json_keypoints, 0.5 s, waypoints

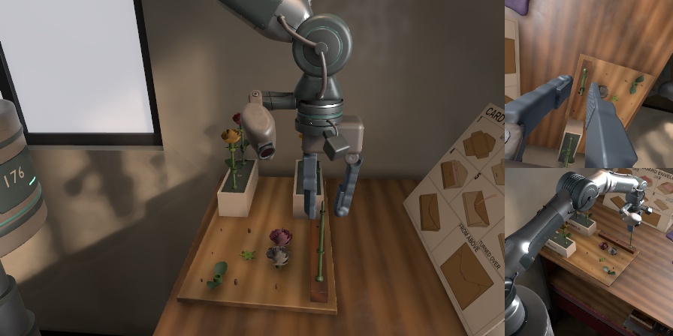R 737 -181 1002, 0 0 -100, -98 18 0, 28. Base. Camera 630 -675 1302, 2 91 -41, 100 -4 -4
{"arm": {"points": [737.3, -181.1, 1121.9, 760.7, -185.3, 1001.8, 713.5, -176.6, 1001.9]}, "base": [0.0, 0.0, 0.000]}

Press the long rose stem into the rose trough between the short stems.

{"arm": {"points": [744.2, -181.9, 1054.0, 768.0, -186.2, 934.0, 720.8, -177.5, 934.0]}, "base": [0.1, 0.0, 0.000]}
